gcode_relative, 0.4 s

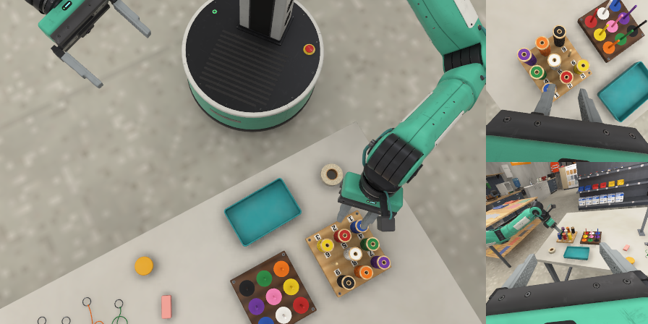R 542 -39 348, 26 93 -26, 96 -28 -3, 110. L 600 471 118, 43 5 -90, 12 -99 1, 41. Camera 764 284 998, -20 -8 -98, -40 92 0

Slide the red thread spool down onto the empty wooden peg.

T1 G91 G1 X0.0 Y0.1 Z0.0
T2 G91 G1 X12.6 Y3.9 Z-17.3 A0.4 B0.3 C-0.5 S41.0
